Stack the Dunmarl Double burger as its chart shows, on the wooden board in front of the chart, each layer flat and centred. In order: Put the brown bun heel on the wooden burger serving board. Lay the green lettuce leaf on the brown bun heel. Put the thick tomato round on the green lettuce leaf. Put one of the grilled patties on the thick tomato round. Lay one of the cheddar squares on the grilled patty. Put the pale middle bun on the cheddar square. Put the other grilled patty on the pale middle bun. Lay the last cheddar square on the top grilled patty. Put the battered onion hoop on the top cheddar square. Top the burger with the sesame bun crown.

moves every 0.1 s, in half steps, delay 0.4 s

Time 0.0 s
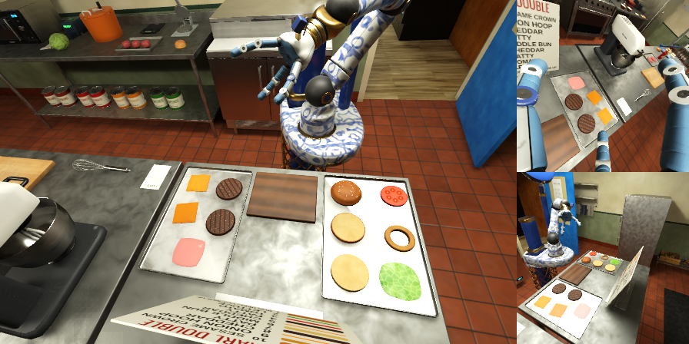C548 R493573382420538453449498586142t500418647i571541647m429541647e597564470

hold
R500494500
R500480500e500482500
R500464500e500464500
R500456500e500456500
R500460500e500458500
R500470500e502464499
R500486500
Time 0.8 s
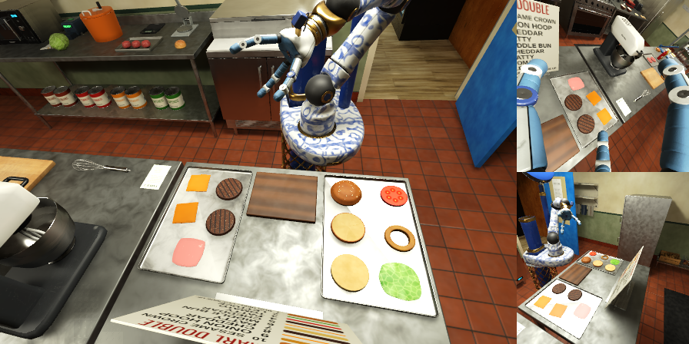C548 R493569382420538453449498586142t500418647i571541647m429541647e597560470

hold
hold
hold
hold
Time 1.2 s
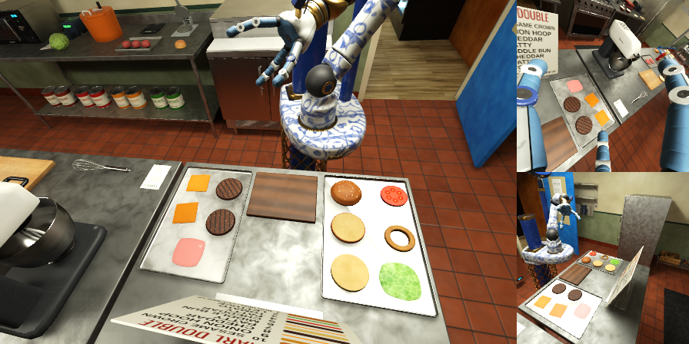C548 R493563382420539453449498586142t500418647i571541647m429541647e597553470

B500501499
B500505490
B501513473
B502521456
B503527444
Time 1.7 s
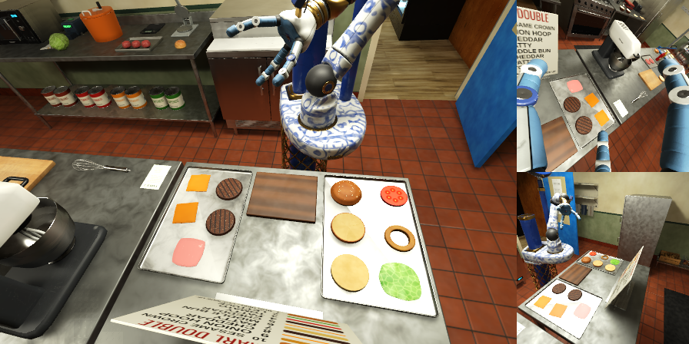C548 R493563382420539454449498586142t500418647i571541647m429541647e597553470

B503530439
B503528441
B502523451
R497500500 B501516467
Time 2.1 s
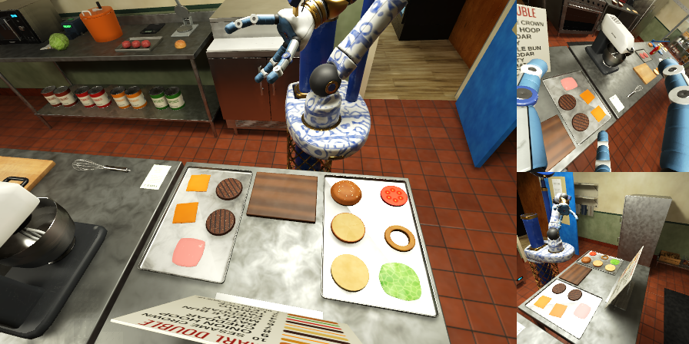C548 R491563389415538463459498591142t500418647i571541647m429541647e605553464

B500507486
hold
hold
hold
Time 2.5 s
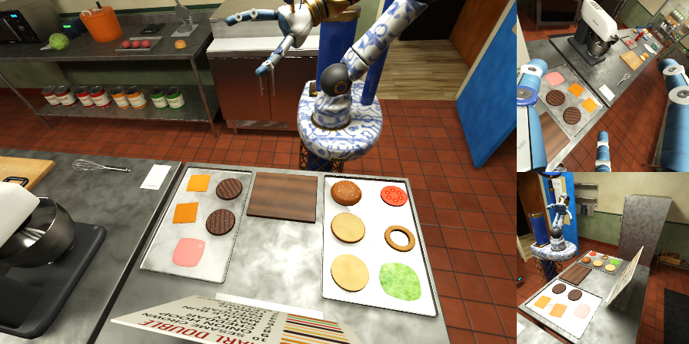C548 R489563397411538476473498596142t500418647i571541647m429541647e613553454

hold
hold
hold
hold
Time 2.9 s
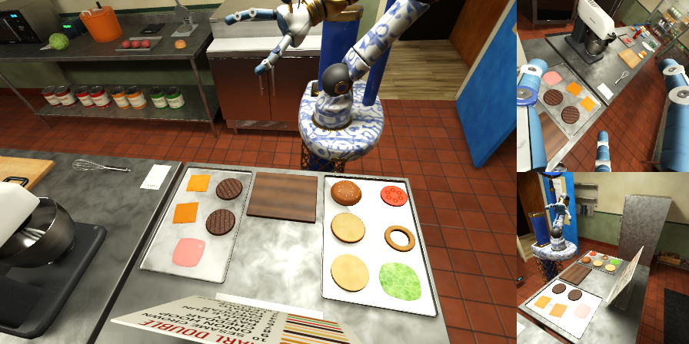C548 R489563397411538476473498596142t500418647i571541647m429541647e613553454

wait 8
R499502501499500499500
R496514504496502493500
R488534508494506481500
R482558513490512468500
R481582517485516454500
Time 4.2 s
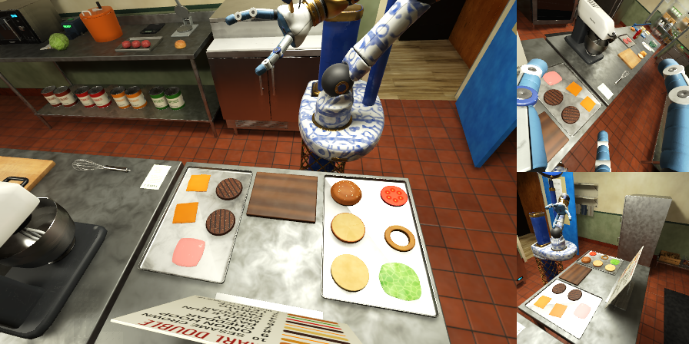C548 R489563397411539476473499596142t500418647i571541647m429541647e613553454

R485606519482522441500
R494620517479524432500
R504598486484506447500e420458516
R513566445490480468500e419464536
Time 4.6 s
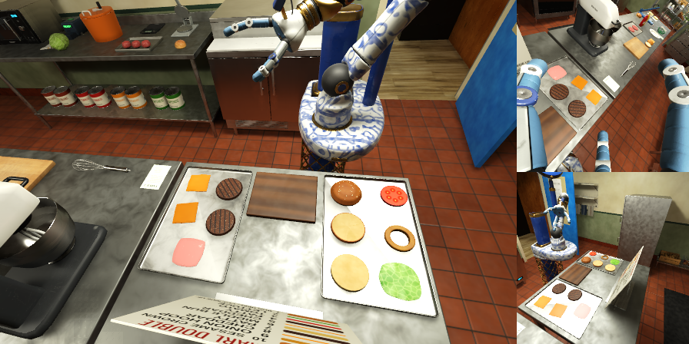C548 R487572399417552479480509598142t500418647i571541647m429541647e607549454

R520552415494464484500e416468536
R527556399496458490500e411472527
R538566393496456490500e407476511
R553574389498454491500e405482494
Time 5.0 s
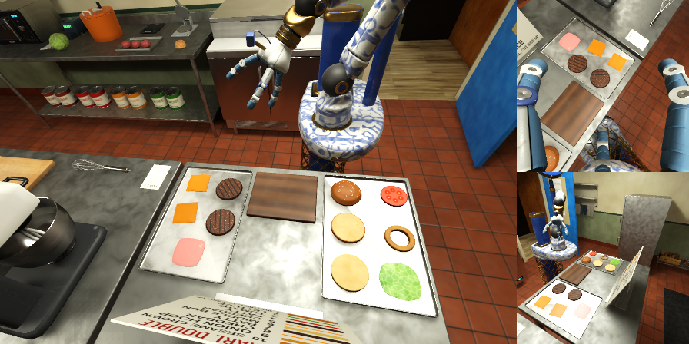C548 R487595398442578476495526597142t500418647i571541647m429541647e591540456

R568582390500454492500e411488476
R583590395502454493500e418494458
R594594404503454494500e432500443
R605594416504454496500
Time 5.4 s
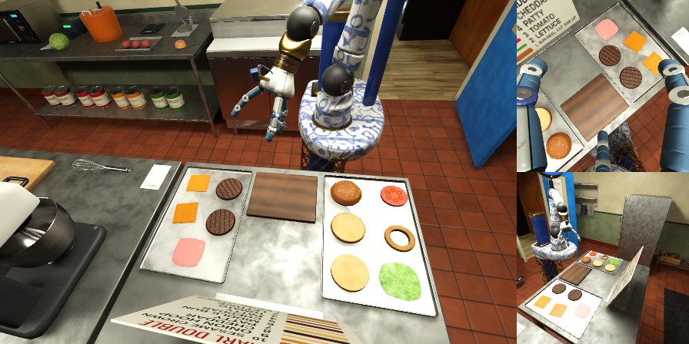C548 R494608377459582460469529591142t500418647i571541647m429541647e571535458

R610594430507456499500
R610592443508460500500e480514421
R607588457507462502500e497516422
R602580469506466503500e506518430
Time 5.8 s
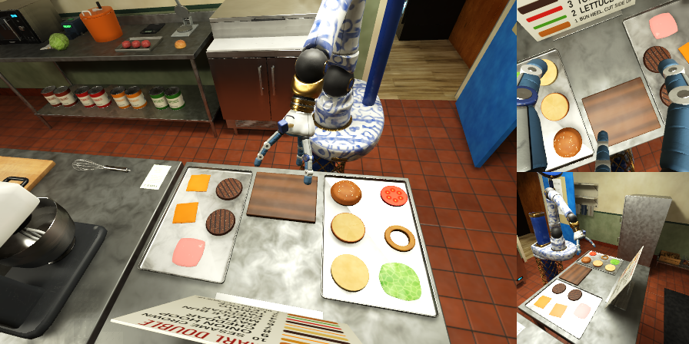C548 R513628355478585452443529577142t500418647i571541647m429541647e556535447

R589570482506470503500e510518440
R577558490506474503500e517516450
R563548494504478504500
R547536498503484503500
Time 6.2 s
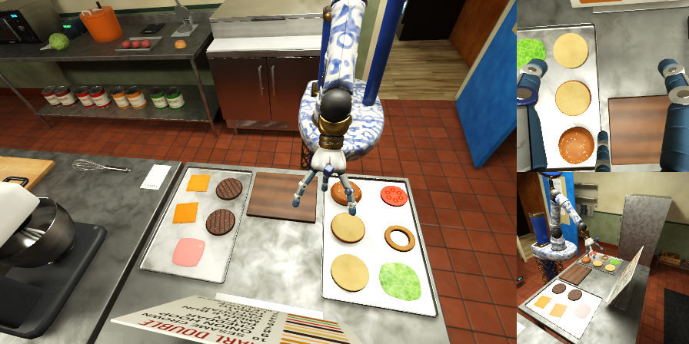C548 R536648344491588454423524559142t500418647i571541647m429541647e554538430

R530522500501490501500
R514510501
R506502500500498500500
R500500500
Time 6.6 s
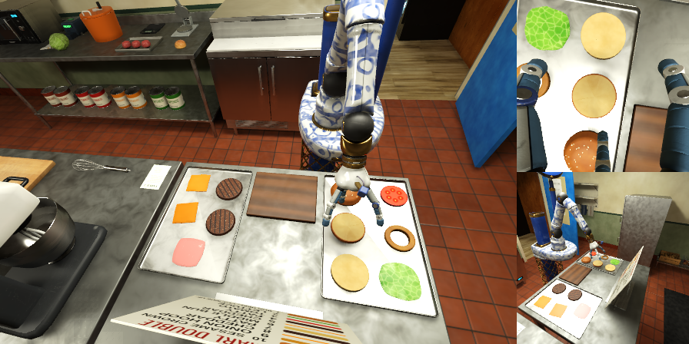C548 R551660342496590456413519546142t500418647i571541647m429541647e558541421

hold
hold
R499508501506500500500t500505500i496498500m504498500
R499516501513500499500t500511500i491495500m509495500
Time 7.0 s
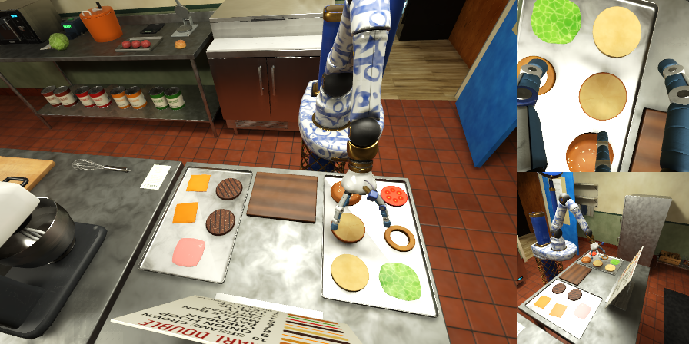C548 R554662342497590457411518543142t500418647i571541647m429541647e558542420

R499524501517500498500t500505501i494497502m506497502
R498528504521500497500t500516503i478487504m522487504
R498534504526502498500t500500499i499499499m501499499
R497538503528502499500
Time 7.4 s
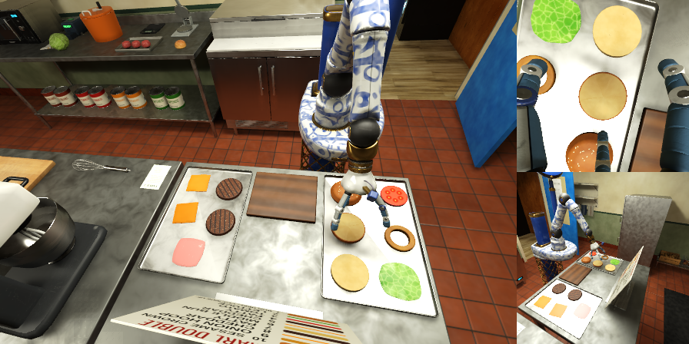C548 R553663342498591459411517543142t500421647i568540647m432540647e558543418

R498538504530500497500t500496498i507504497m493504497
R498538504528500499500t500512502i484491501m516491501
R499540501523500498500t500501500i501501499m499501499
R499542501518500499500i503502499m497502499
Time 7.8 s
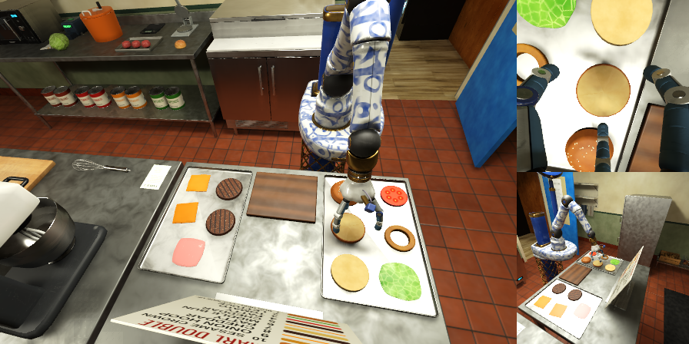C548 R553670343499597475412511546116t500431648i556532649m444532649e558547409

R499540501513500499500
R500534500507500499500
R500524500
R500516500503500500500
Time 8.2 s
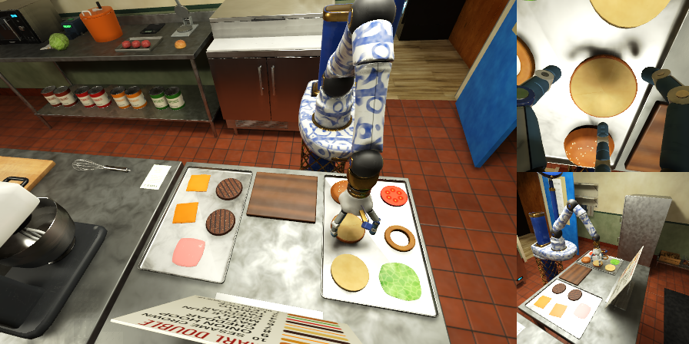C548 R553679344500600494412503548112t500433648i554531648m446531648e557555400

R500512500
hold
hold
R499506501m499500501
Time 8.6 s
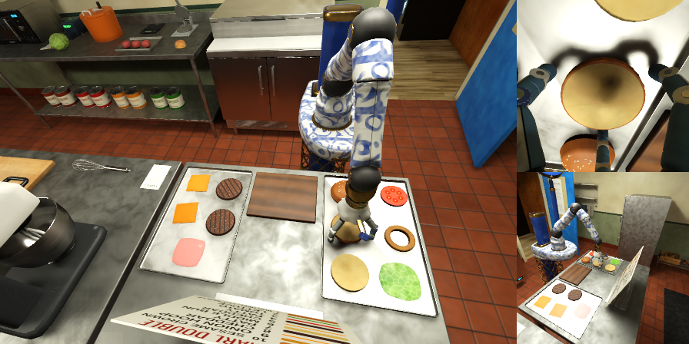C548 R552684344500600500412500548125t500429647i561535647m439535646e557558395

R499502501t500505500i497498501m503498501
Rt500511500i492495500m508495500
Rt500512500i489494500m510494500
Rt500509500i489494500m511494500
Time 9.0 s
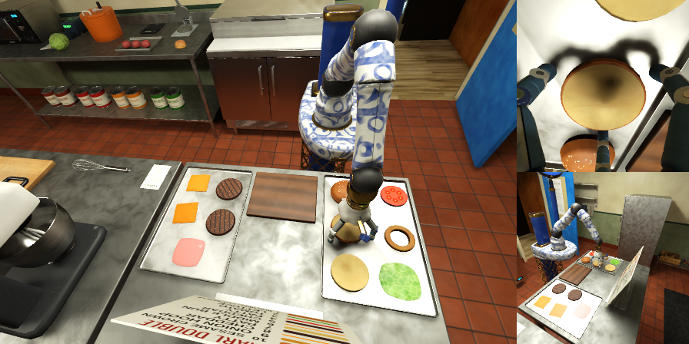C548 R553684344499600501412499548126t500429647i561536646m439536646e558559395

Rt500505500i490494500m511494500
Rt500503500i494496501m506497501
Rt500504500i494497501m506497501
Rt500495500
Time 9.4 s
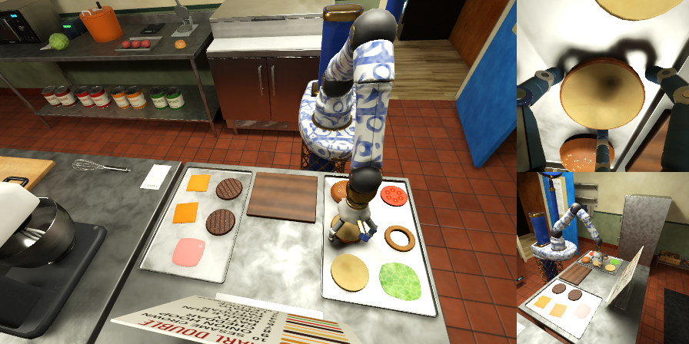C548 R552684345500600501412499548108t500440647i554532646m445532646e558558396

Rt500495500i495497500m505497500
R500500500t500496500i495497500m506497500
R500496500i495497500
R500486500t500502500i495497500m505497500
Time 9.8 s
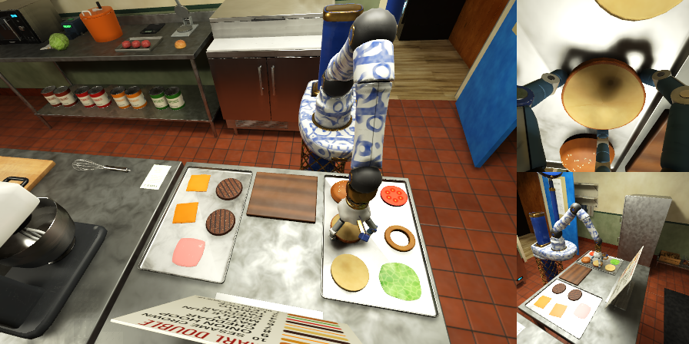C548 R552684345500600501412499548100t500443647i550529646m449530646e558558396

R500476500t500503500
R500468500i496498500m504498500
R500462500t500503500
R500460500i497498500m503498500
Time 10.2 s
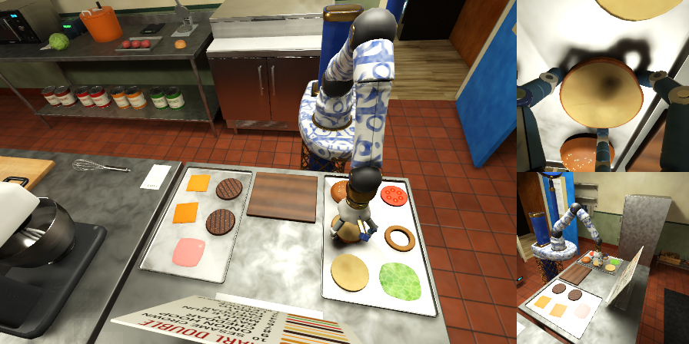C548 R552683345500600500412500548096t500439647i546527646m453527646e557558396

R500464500t500503500i497498500m503498500
R500478500
Ri497499500m503499500
hold
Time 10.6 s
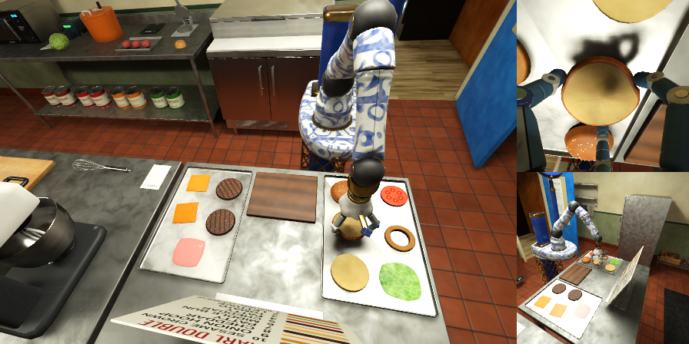C548 R553675345500600500412500548091t500442647i544525646m455525646e558554401

hold
Ri498499500
R499498501
R488496508500504500500t500502500
